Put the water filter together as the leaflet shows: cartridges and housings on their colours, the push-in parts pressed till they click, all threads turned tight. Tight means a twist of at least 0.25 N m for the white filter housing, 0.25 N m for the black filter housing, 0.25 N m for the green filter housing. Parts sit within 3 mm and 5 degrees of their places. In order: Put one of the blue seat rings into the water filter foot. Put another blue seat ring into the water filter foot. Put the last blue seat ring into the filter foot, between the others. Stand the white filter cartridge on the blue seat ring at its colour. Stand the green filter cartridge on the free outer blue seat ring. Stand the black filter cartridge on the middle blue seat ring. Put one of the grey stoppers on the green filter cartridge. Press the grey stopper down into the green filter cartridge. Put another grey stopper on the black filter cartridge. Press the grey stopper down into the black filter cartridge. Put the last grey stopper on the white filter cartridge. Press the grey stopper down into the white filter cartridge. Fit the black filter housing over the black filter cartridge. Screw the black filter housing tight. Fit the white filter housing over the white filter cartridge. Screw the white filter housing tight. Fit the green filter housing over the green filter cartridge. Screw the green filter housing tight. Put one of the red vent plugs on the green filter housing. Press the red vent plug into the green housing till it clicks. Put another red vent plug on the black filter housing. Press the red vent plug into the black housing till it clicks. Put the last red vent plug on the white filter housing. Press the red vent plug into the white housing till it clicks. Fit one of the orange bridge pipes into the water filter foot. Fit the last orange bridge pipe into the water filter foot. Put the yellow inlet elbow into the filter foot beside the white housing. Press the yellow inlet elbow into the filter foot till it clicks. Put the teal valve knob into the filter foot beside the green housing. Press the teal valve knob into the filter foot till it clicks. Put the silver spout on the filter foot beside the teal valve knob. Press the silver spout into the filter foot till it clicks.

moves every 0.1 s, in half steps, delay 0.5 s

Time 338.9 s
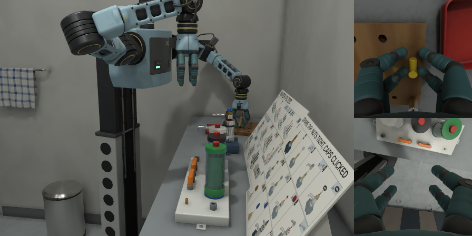C514 R508531481499600500507500400056t519464631i519536631m481536631r481464631e439498457 L581607637500600500405500530014t518515631i519485631m481485631r481515631e536517688

L498486501t500495500i500505500r500499500
L497472500500498500500t500499499i500502499m500503499r500496499
L496454498500488500500t500494496i500511494m500513495r500486494
L495442493500478500500t500499499i500503498m500505499r500494498
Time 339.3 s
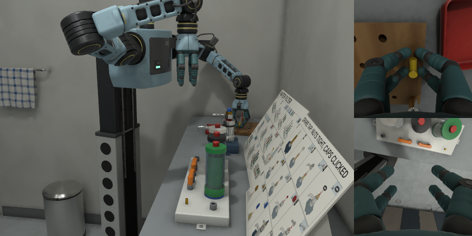C514 R508531481499600500507500400056t519464631i519536631m481536631r481464631e439498457 L581607637500600500405500530004t518510631i519490631m481485631r481516631e536516688

L491432487500466500500m500504499
L485430479500460500500i500502499
L481430469500456500500
L476434463500454500500
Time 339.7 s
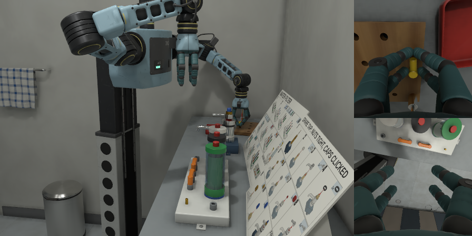C514 R508531481499600500507500400056t519464631i519536631m481536631r481464631e439498457 L581605637500600500404500529000t518507631i519493631m481486631r481515631e535516688

L474438457500454500500
L471442452500456500500
L469446449500456500500
L466450448500456500500
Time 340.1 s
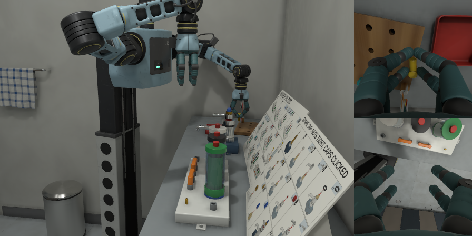C514 R508531481499600500507500400056t519464631i519536631m481536631r481464631e439498457 L579591633500600500400500505000t518507631i519494630m481486631r481514631e532513690

L466452445500454500500e531494481
L465456444500454500500e534490479
L464458442500454500500
L464460442501454502500
